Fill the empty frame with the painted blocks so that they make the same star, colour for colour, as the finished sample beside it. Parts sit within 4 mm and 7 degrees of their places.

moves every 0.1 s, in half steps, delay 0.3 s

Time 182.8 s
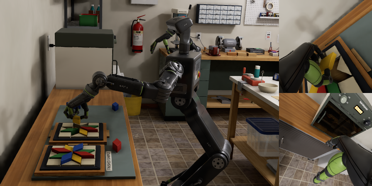C514 R543586877500600500400500507096t515488623i521606624m504606625r487607622l472604602e609590912 L432634641500600500600500508018t517476606i517431607m507455563r490457556l478458551e528601656

hold
L499498506
hold
L499496504
L498496502500502500500
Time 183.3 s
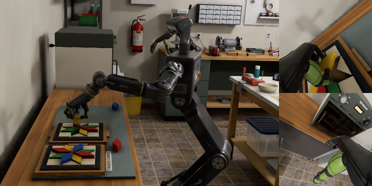C514 R543586877500600500400500507096t515488623i521606624m504606625r487607622l472604602e609590912 L432634641500600500600500509018t517476606i517431607m507455563r490457556l478458551e528601656

hold
L500500502
L500504502502500502500
L502508500504500501500
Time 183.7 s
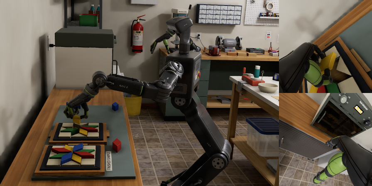C514 R543586877500600500400500507096t515488623i521606624m504606625r487607622l472604602e609590912 L432634641500600500600500508018t517476606i517431607m507455563r490457556l478458551e528601656

L502510500
L500510502
L500510502
L500512502
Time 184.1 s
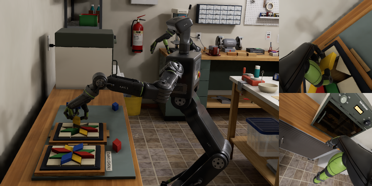C514 R543586877500600500400500507096t515488623i521606624m504606625r487607622l472604602e609590912 L432635641499600502600501508018t517476606i517431607m507455563r490457556l478458551e528601656

L500514502
L501516504
L500516502
L498514502
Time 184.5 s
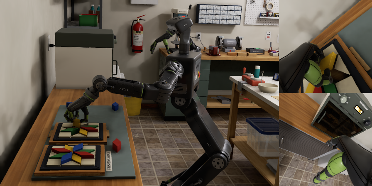C514 R543586877500600500400500507096t515488623i521606624m504606625r487607622l472604602e609590912 L432638641499600502600500508018t517476606i517431607m507455563r490457556l478458551e529601656

L497508505
L497502507
L499500504
L498500502
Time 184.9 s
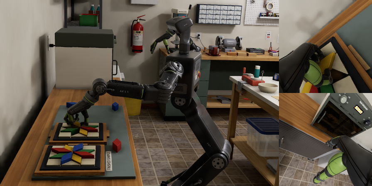C514 R543586877500600500400500507096t515488623i521606624m504606625r487607622l472604602e609590912 L432642641499600502600500508018t517476606i517431607m507455563r490457556l478458551e529602656

L500500502
hold
hold
hold
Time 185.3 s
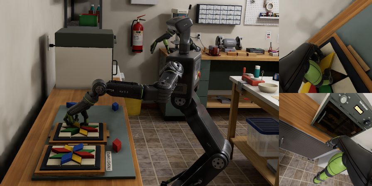C514 R543586877500600500400500507096t515488623i521606624m504606625r487607622l472604602e609590912 L432643642499600502600500508018t517476606i517431607m507455563r490457556l478458551e529602656

Lt500497499i500503499
Lt500499500i500501500
Lt500502500i500498500
Li500498500
Lt500502500
hold
L498494502
L500484502
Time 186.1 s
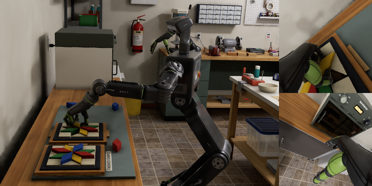C514 R543586877500600500400500507096t515488623i521606624m504606625r487607622l472604602e609590912 L432643642499600502600501508021t517478606i517429607m507455563r490457556l478458551e529602656

L498478511m500501503r500501502l500501501
L495478526500498500500m500500506r500504504l501503503
L490480549498492500500m500500506r500501505l500502505
L485484577498486500500i500499500m500500506r500501503
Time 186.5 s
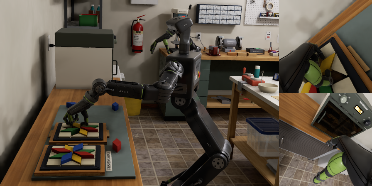C514 R543586877500600500400500507096t515488623i521606624m504606625r487607622l472604602e609590912 L432641642499600502600500508022t517479607i517429607m507455563r490457556l478458551e529601656

L481490598500480500500m500501505r500499504l500500502e486492503
L478494611500472500500m500501504l501499503e475488507
L477496617500466500500r500499503
L477496617500464500500r500500502l500500502
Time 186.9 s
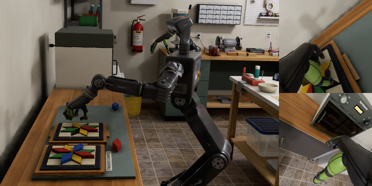C514 R543586877500600500400500507096t515488623i521606624m504606625r487607622l472604602e609590912 L430638651499600501599501513022t517479607i517428607m507456570r490459561l478461555e529600656

L479500617500462500500l500500501
L477498615500462500500r500501501
L477498615500462500500r500501501l501500501e410452551
L477498615502462500500e405454566
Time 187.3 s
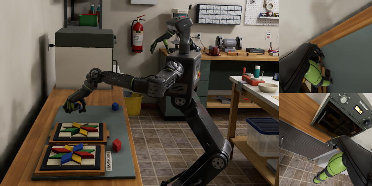C514 R543586877500600500400500507096t515488623i521606624m504606625r487607622l472604602e609590912 L425637672499600501595500532022t517479607i517428607m507457574r490458564l479460558e520595658

L479500617502462500500r500501501e406456579
L479496615500464500500e410458590
L480500610500470500500e419468594
L481502598500478500500e435480589
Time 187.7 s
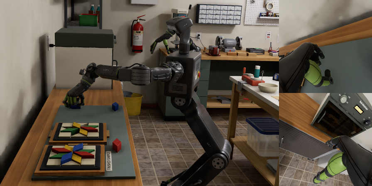C514 R543586877500600500400500507096t515488623i521606624m504606625r487607622l472604602e609590912 L420638700500600500580500560022t517479607i517428607m507457574r490459565l479461559e502584669

L485504577500484500500e453490571
L492508553
L497508527502496500500
hold
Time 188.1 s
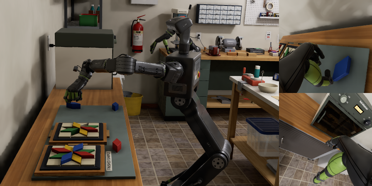C514 R543586878500600499400500507096t515488623i521606624m504606625r487607622l472604602e608590912 L415638723500600500565500576022t517479607i517428607m507457574r490460566l479461559e484577688

hold
hold
hold
hold
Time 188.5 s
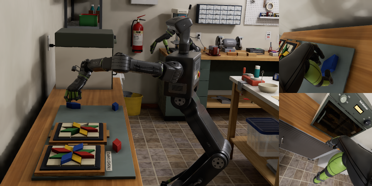C514 R543586878500600499400500507096t515488623i521606624m504606625r487607622l472604602e609590912 L414640731501600500561500579022t517479607i517428607m507457574r490460566l479461559e480577695

hold
L501498496
hold
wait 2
L504508499
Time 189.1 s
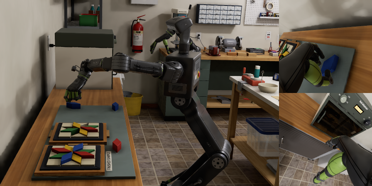C514 R543586878500600499400500507096t515488623i521606624m504606625r487607622l472604602e609590912 L414639731501600500561500579022t517479607i517428607m507457574r490460566l479461559e480577695

L504518499500500502500
L504520497
L504514497
L502506500
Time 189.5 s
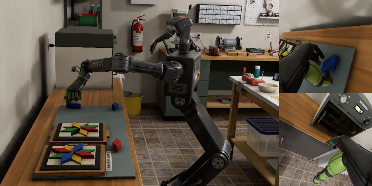C514 R543586878500600499400500507096t515488623i521606624m504606625r487607622l472604602e609590912 L414641731500600500561500579022t517479607i517428607m507457574r490460566l479461559e480577695

L502500500
hold
hold
Lt500495500i500505500
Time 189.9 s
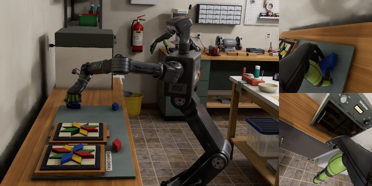C514 R543586878500600499400500507096t515488623i521606624m504606625r487607622l472604602e609590912 L414644730500600500561500579022t517479607i517428607m507457574r490460566l479461559e480578695

hold
Li500505501
Lt499500499i500501499
Lt500497498i501503498m500500498r500499498l500500498
Lt500494498i501505497m500500497r500500497
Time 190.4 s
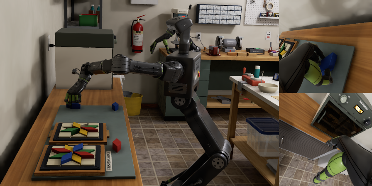C514 R543586878500600499400500507096t515488623i521606624m504606625r487607622l472604602e609590912 L414644730500600500561500579018t517476607i517430608m507457574r490460566l479461559e480578695

Lm500500497r500500497l500500497
Lt501494498i501506498m500500497r500500497
L502496500m500500497r500500497l501499498
L502492500m500500497r500500497l501499498
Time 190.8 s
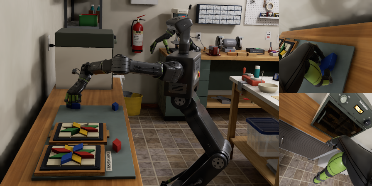C514 R543586878500600499400500507096t515488623i521606624m504606625r487607622l472604602e609590912 L414644730500600500561500579018t517476606i517431607m507457571r490460564l479460558e480578695

L502484500m500500497r500500497l500499498
L502472498500502500500
L505458485500508500500m500500497r500499497l500500498
L513444465500518500500
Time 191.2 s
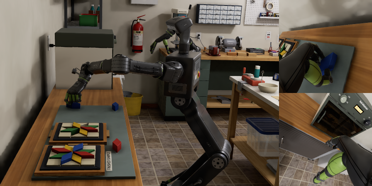C514 R543586878500600499400500507096t515488623i521606624m504606625r487607622l472604602e609590912 L414643731500600500561500579018t517476606i517431607m507457568r490460560l479460555e480578695

L520444441500530500500m500499498l500499498e551488430
L526460417500540500500e571504410
L529480404500546500500m500499498r499499499l500499499
L531494402500550498500
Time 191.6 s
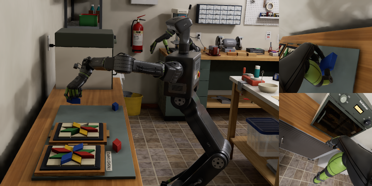C514 R543586878500600499400500507096t515488623i521606624m504606625r487607622l472604602e609590912 L415633726500600500569500573018t517476606i517431607m507456564r491459557l479459553e484576690

L529498404500554498500
L528498408500556500500r500498499
L527498411500556500500
L527498411500556500500
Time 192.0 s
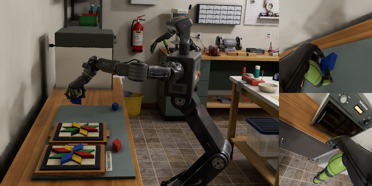C514 R543586877500600499400500507096t515488623i521606624m504606625r487607622l472604602e609590912 L421630706500600500589500545018t517476606i517431607m507455562r490458556l478458551e501581670

L528498410498556500500
L528498410498556500500
L527500411500556498500
L526498409500556498500e514518497
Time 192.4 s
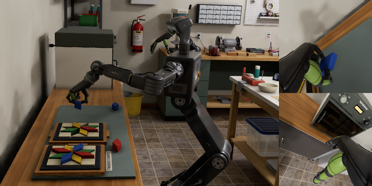C514 R543586877500600499400500507096t515488623i521606624m504606625r487607622l472604602e609590912 L427630686500600501600500505018t517476606i517431607m507455562r490457556l478458551e519593659

L528498406498554500500
L529500404498552500500
L528500408498546500500
L526500417498536500500
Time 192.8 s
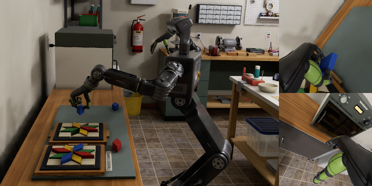C514 R543586877500600500400500507096t515488623i521606624m504606625r487607622l472604602e608590912 L433630666500600501594500465018t517476606i517431607m507455562r490457556l478458551e527599656

L521504434498524498500
L515508454498514498500
L507506474498508498500
L502502491
